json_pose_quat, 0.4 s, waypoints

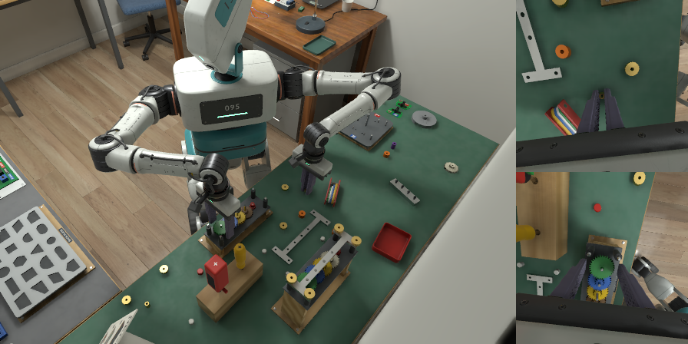R 474 -103 90, 0 0 -100, -84 -55 0, 64. L 342 217 14, 0 0 -100, -84 -54 0, 11. Base. Camera 1072 -153 1029, -63 17 -76, 24 97 2
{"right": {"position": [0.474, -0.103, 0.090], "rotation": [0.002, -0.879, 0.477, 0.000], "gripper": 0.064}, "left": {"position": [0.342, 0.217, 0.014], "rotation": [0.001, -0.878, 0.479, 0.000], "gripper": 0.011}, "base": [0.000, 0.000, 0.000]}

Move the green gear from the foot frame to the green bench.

{"right": {"position": [0.473, -0.103, 0.090], "rotation": [0.002, -0.878, 0.478, 0.000], "gripper": 0.040}, "left": {"position": [0.342, 0.218, 0.022], "gripper": 0.061}}
